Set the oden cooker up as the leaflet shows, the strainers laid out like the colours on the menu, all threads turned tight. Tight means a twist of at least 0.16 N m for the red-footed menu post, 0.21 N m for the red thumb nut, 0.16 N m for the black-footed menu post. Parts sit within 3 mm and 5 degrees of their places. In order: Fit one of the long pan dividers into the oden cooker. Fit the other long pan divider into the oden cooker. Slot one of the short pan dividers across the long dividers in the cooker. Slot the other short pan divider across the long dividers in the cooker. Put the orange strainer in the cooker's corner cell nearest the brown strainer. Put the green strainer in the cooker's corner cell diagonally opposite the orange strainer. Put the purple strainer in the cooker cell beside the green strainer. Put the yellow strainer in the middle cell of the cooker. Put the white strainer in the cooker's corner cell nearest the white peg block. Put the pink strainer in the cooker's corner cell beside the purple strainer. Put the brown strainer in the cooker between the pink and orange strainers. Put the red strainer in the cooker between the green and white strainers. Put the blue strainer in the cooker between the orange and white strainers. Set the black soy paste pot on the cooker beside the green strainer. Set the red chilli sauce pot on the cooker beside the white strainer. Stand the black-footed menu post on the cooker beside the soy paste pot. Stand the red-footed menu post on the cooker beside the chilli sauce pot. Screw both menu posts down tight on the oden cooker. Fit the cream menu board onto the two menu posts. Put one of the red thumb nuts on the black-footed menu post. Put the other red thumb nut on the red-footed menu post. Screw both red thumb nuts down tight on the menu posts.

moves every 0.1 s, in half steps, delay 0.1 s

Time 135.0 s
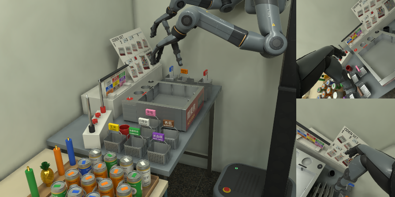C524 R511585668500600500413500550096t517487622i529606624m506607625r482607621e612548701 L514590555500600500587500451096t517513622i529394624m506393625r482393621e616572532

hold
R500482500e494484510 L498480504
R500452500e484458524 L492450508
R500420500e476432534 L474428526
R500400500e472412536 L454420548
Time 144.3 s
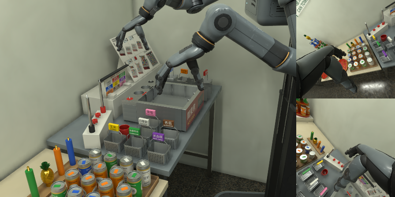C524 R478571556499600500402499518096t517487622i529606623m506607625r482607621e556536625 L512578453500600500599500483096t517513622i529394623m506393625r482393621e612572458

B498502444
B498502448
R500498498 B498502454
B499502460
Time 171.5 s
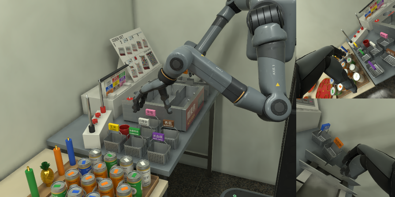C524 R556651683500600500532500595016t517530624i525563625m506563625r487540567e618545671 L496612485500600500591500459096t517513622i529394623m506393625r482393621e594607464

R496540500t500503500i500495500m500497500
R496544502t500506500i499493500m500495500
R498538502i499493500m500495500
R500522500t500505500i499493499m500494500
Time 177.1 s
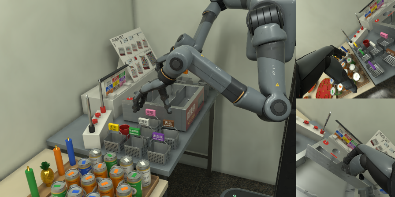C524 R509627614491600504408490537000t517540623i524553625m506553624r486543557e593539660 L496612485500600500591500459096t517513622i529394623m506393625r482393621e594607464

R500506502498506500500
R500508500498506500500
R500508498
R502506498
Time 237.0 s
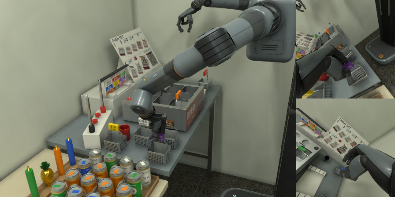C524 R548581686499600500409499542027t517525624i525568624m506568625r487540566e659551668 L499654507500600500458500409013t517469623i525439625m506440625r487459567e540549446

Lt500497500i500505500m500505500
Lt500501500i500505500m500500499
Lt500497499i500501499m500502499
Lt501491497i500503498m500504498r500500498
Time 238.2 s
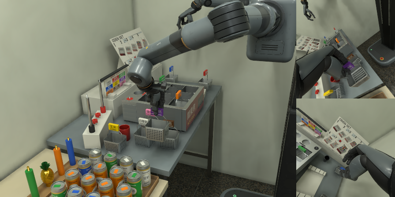C524 R548581686499600500409499542027t517525624i525568624m506568625r487540566e659551668 L499618507499600500458499409008t517467623i525442625m506443624r487459560e548528441

L512392558502480498500
L521426588500470500500
L525456612500460500500r500499499
L527480624502456500500
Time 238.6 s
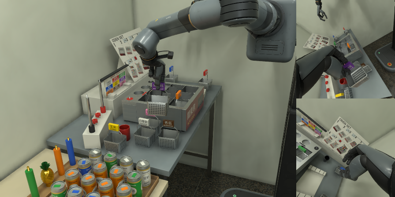C524 R548581686499600500409499542027t517525624i525568624m506568625r487540566e659551668 L504601525499600499479499402008t517467623i525442625m506443624r487458557e551523440

L527496626502456500500e464530514
L529502626502458500500e450542524
L531500628504458502500
L533500628504456502500
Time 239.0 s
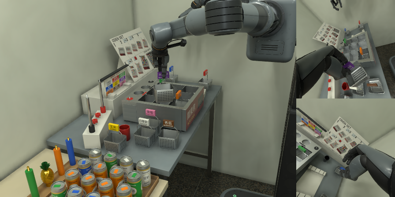C524 R548581686499600500409499542027t517525624i525568624m506568625r487540566e659551668 L510600552499600499512499401008t517467623i525442625m506443624r486458557e540532446

L533502632502456502500
L531502632502456502500
L531502632502454502500
L529502632502454502500
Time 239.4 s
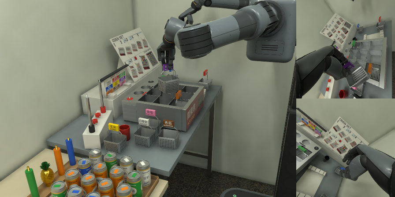C524 R548581686499600500409499542027t517525624i525568624m506568625r487540566e659551668 L516600580499600500545500411008t517467623i525442625m506443624r486458557e524552467

L531502632502454504500e457562658
L533502632502454504500e475544668
L533502630502454504500e495532672
L531502628502454502500e513518670
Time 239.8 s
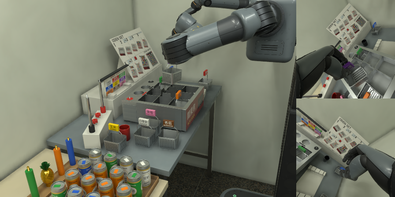C524 R548581686499600500409499542027t517525624i525568624m506568625r487540566e659551668 L522600608498600501573502432008t517467623i525442625m506443624r486458557e518563502

L531508626500456502500e531508664
L527532606500464504500e543512634
L520558576502474504500e543518590
L512562542502484502500
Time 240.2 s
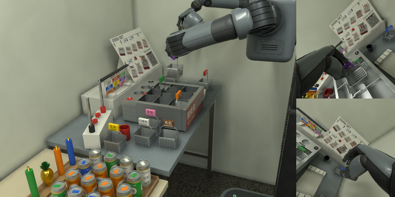C524 R548582686499600500409499542027t517525624i525568624m506568625r487540566e659551668 L528606631497600501589503454008t517467623i525442625m506443624r486458557e526565531

L504546512
L500526498
hold
hold
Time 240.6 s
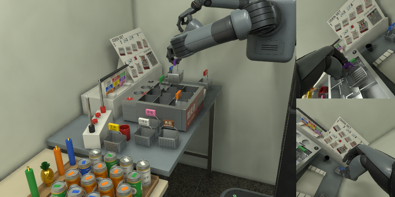C524 R547581686499600500409499542027t517525624i525568624m506568625r487540566e659551668 L528612632497600501590504457008t517467623i525442625m506443624r486458557e528568533

hold
hold
hold
hold
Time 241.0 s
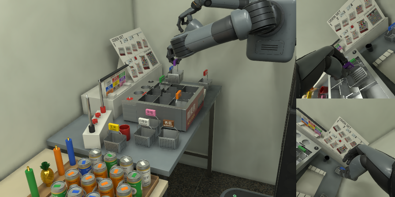C524 R548581686499600500409499542027t517525624i525568624m506568625r487540566e659551668 L528613633497600501590504456008t517467623i525442625m506443624r486458557e528568532

hold
L500522502502506498500
L498548502502510496500
L498564500500508496500
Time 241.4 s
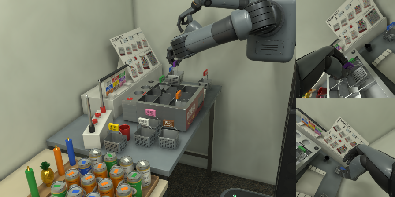C524 R548581686499600500409499542027t517525624i525568624m506568625r487540566e659551668 L528618633498600502588503453008t517467623i525442625m506443624r486458557e529570531

L500572500e510522496
L502572500e512522500
L502570500e514522500
L502560500502500500500
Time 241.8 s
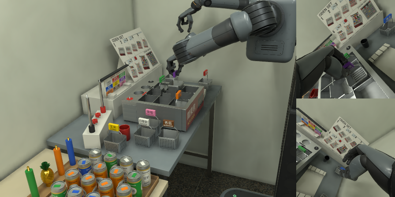C524 R548581686499600500409499542027t517525624i525568624m506568625r487540566e659551668 L528634633499600502588502452008t517467623i525442625m506443624r486458557e531575531

L500544500
L500522500
hold
L502500498
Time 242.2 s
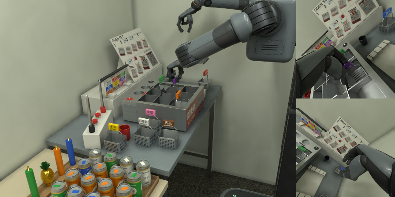C524 R548581686499600500409499542027t517525624i525568624m506568625r487540566e659551668 L528640633499600503588502452008t517467623i525442625m506443624r486458557e533577531

hold
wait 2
L500498500
L500496500
L500496498
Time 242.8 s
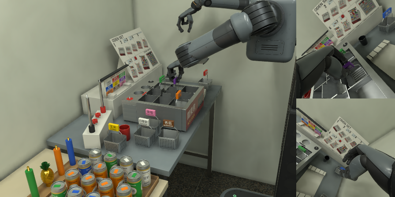C524 R548581686499600500409499542027t517525624i525568624m506568625r487540566e659551668 L528640633499600503588502452008t517467623i525442625m506443624r486458557e533577531

hold
L502500498
L502504500
hold
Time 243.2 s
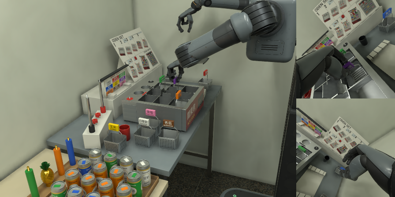C524 R548581686499600500409499542027t517525624i525568624m506568625r487540566e659551668 L529639633499600503588502452008t517467623i525442625m506443624r486458557e533577531

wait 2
Lt500493498i500504498m500504498
Lt500501500i500501500m500501500
Li500499500m500499500
Lt500501500i500498500m500498500
Lt500502500i500498500m500498500
Lt500503500i500497500m500497500
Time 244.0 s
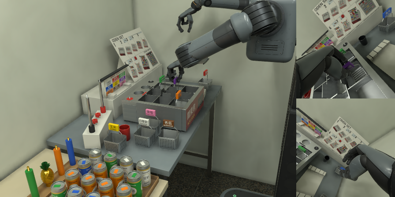C524 R548581686499600500409499542027t517525624i525568624m506568625r487540566e659551668 L529640633499600503588502452012t517469623i525439625m506441625r486458557e533577531

Lt500507500i501492500m500491500r500501504
Lt500505500r500501505
Lr500501505
Lr500501505
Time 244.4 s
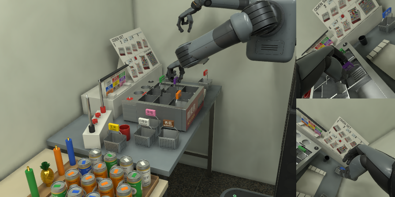C524 R548581686499600500409499542027t517525624i525568624m506568625r487540566e659551668 L529640633499600503588502452026t517475623i525432625m506433625r487459561e533577531

Lr500501505
hold
hold
L500498498
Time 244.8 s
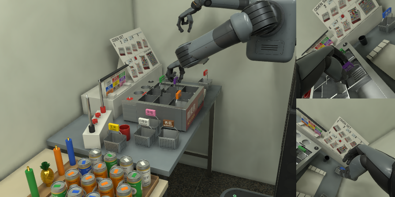C524 R548581686499600500409499542027t517525624i525568624m506568625r487540566e659551668 L529640633499600503588502452027t517475623i525431625m506432625r487460566e533577531

hold
hold
hold
L494466492500496500500
L484436480500490500500
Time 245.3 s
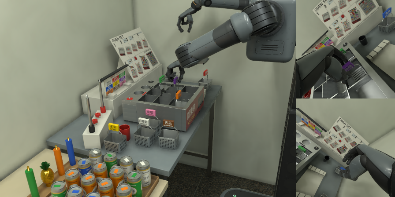C524 R548581686499600500409499542027t517525624i525568624m506568625r487540566e659551668 L529639633499600502588502452027t517475623i525431625m506432625r487460567e532577530

L460446448500476500500e472482464
L436474414498462500500
L423494398498454498500
L421508394500452498500e486510430
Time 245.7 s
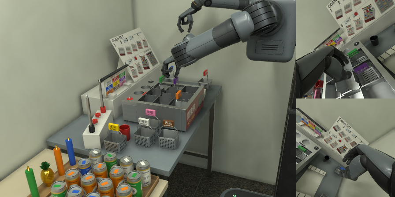C524 R548581686499600500409499542027t517525624i525568624m506568625r487540566e659551668 L518629619499600502596502472027t517475623i526431625m506432625r487460567e527576519

L419514392500452498500e488508432
L421514396498452498500e494508436
L421514396498452498500e498506442
L421514394498452500500e500504444
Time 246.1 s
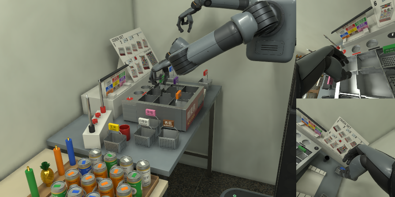C524 R548581686499600500409499542027t517525624i525568624m506568625r487540566e659551668 L501632596500600502600500508027t517475623i526431625m506432625r487460567e525577504

L423514396498454500500e500502448
L421512394498454500500e500498452
L419512396498452500500e502498458
L421512396498452500500e504498464
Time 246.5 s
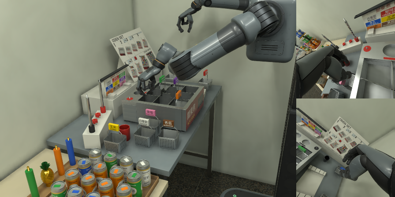C524 R548581686499600500409499542027t517525624i525568624m506568625r487540566e659551668 L483634573500600501591500542027t517475623i526431625m506432625r487460567e525577493

L421512396498452500500e502496470
L421512396498454500500e500492476
L423512396498454500500
L423512396500454500500
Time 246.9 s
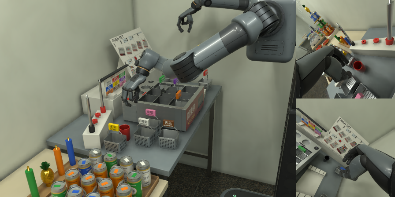C524 R548581686499600500409499542027t517525624i525568624m506568625r487540566e659551668 L466637551500600501570500572027t517475623i526431625m506432625r487460567e525576488

L427512404500456500500
L438512418498464500500
L462516450498478502500
L484520478500490502500
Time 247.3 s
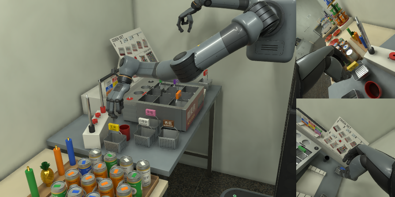C524 R548581686499600500409499542027t517525624i525568624m506568625r487540566e659551668 L451640531501600500545500589027t517475623i526431625m506432625r487460567e525576489

L496514494
hold
hold
hold
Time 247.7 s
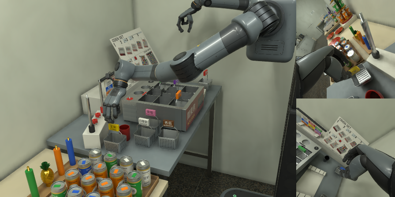C524 R548581686499600500409499542027t517525624i525568624m506568625r487540566e659551668 L450643530500600500543500590027t517475623i526431625m506432625r487460567e525576490

hold
L498522502e498500512
L496542504t500497500i500504500m500503500e500506522
L496546504t500495500i499506500m500505500
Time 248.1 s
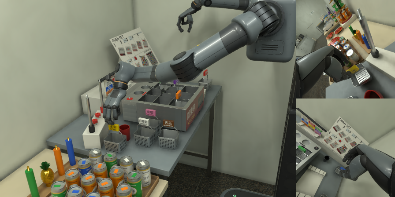C524 R548581686499600500409499542027t517525624i525568624m506568625r487540566e659551668 L450647530500600500543500590026t517475623i525432625m506432625r487460567e525577492

L500540502i499506500m500505500
L500522500t500496500i499506500m500505500
Lt500496500i499506500m500505500
L500500498t500496500i499506500m500505500
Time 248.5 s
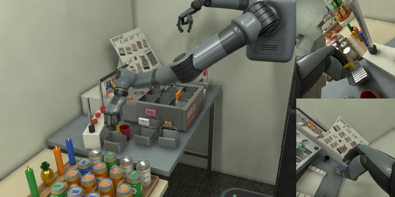C524 R548581686499600500409499542027t517525624i525568624m506568625r487540566e659551668 L450653530500600500543500590013t517469623i525440625m506439625r487460567e526579495

Lt500496500i499507499m500505500
Lt500501500i500501499m500505500
Lt500495499i500504499m500502499
Lt501488497i500506498m500503498r500500498
